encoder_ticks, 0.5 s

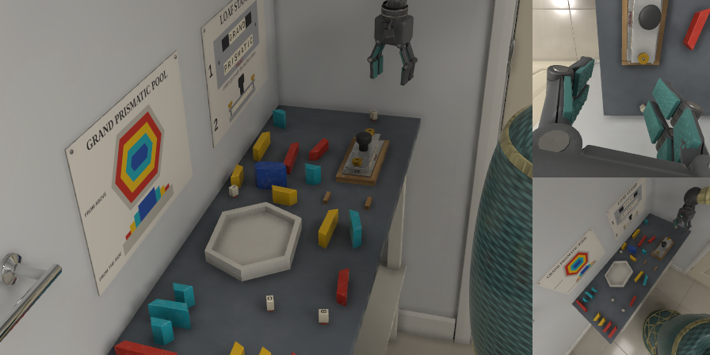R joints 160 36 13 110 -45 -63 106, 660 -363 1072, 0 0 -100, 99 15 0, 70. Torso joints 565. Base. Camera -259 1017 1791, 60 -60 -52, -73 -68 -5
3866,2462,2198,3298,1541,1332,3258,70,565,0,0,2048

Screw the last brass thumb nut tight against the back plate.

3870,2458,2200,3292,1550,1321,3253,71,565,0,0,2048
